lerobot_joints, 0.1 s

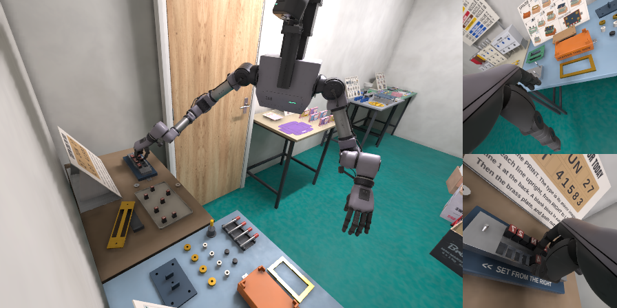R joints -14 49 76 9 -43 55, 362 -708 60, -7 -19 -98, 73 -68 7, 8, tips 15 31 124, 22 62 125, 5 45 63, -12 43 56, -28 40 51. L joints 3 30 117 25 -80 13, 487 386 198, 0 0 -100, -100 0 0, 96, tips 15 12 123, 26 -105 124, 5 -106 125, -16 -106 122, -40 -102 103. Torso joints 594. Base. Camera 1214 162 795, -81 -29 -51, -38 92 8
{"right_j1.pos": -13.8, "right_j2.pos": 49.4, "right_j3.pos": 75.9, "right_j4.pos": 9.5, "right_j5.pos": -43.1, "right_j6.pos": 54.5, "right_grip.pos": 8, "right_thumb_x.pos": 14.8, "right_thumb_y.pos": 31.1, "right_thumb_z.pos": 124.4, "right_index_x.pos": 21.8, "right_index_y.pos": 62.3, "right_index_z.pos": 124.8, "right_middle_x.pos": 5.0, "right_middle_y.pos": 45.0, "right_middle_z.pos": 62.7, "right_ring_x.pos": -11.8, "right_ring_y.pos": 42.7, "right_ring_z.pos": 55.6, "right_little_x.pos": -27.7, "right_little_y.pos": 39.9, "right_little_z.pos": 51.0, "left_j1.pos": 3.3, "left_j2.pos": 30.2, "left_j3.pos": 116.7, "left_j4.pos": 25.2, "left_j5.pos": -80.0, "left_j6.pos": 13.3, "left_grip.pos": 100, "left_thumb_x.pos": 15.0, "left_thumb_y.pos": 12.0, "left_thumb_z.pos": 123.1, "left_index_x.pos": 25.9, "left_index_y.pos": -105.4, "left_index_z.pos": 124.4, "left_middle_x.pos": 5.0, "left_middle_y.pos": -106.2, "left_middle_z.pos": 125.3, "left_ring_x.pos": -16.1, "left_ring_y.pos": -106.3, "left_ring_z.pos": 121.7, "left_little_x.pos": -39.7, "left_little_y.pos": -102.0, "left_little_z.pos": 103.2, "t1.pos": 594.2, "forward.pos": 0.0, "left.pos": 0.0, "turn_left.pos": 0.0}

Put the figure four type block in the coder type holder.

{"right_j1.pos": -15.7, "right_j2.pos": 51.8, "right_j3.pos": 81.6, "right_j4.pos": 11.3, "right_j5.pos": -47.3, "right_j6.pos": 56.5, "right_grip.pos": 9, "right_thumb_x.pos": 14.9, "right_thumb_y.pos": 31.6, "right_thumb_z.pos": 124.5, "right_index_x.pos": 21.7, "right_index_y.pos": 63.6, "right_index_z.pos": 124.8, "right_middle_x.pos": 5.0, "right_middle_y.pos": 44.2, "right_middle_z.pos": 63.2, "right_ring_x.pos": -11.7, "right_ring_y.pos": 42.8, "right_ring_z.pos": 55.5, "right_little_x.pos": -27.5, "right_little_y.pos": 40.0, "right_little_z.pos": 51.0, "left_j1.pos": 3.3, "left_j2.pos": 30.3, "left_j3.pos": 116.7, "left_j4.pos": 25.2, "left_j5.pos": -80.0, "left_j6.pos": 13.3, "left_grip.pos": 100, "left_thumb_x.pos": 15.0, "left_thumb_y.pos": 11.9, "left_thumb_z.pos": 123.1, "left_index_x.pos": 25.9, "left_index_y.pos": -105.4, "left_index_z.pos": 124.4, "left_middle_x.pos": 5.0, "left_middle_y.pos": -106.2, "left_middle_z.pos": 125.3, "left_ring_x.pos": -16.1, "left_ring_y.pos": -106.3, "left_ring_z.pos": 121.7, "left_little_x.pos": -39.7, "left_little_y.pos": -102.0, "left_little_z.pos": 103.2, "t1.pos": 594.2, "forward.pos": 0.0, "left.pos": 0.1, "turn_left.pos": 0.0}
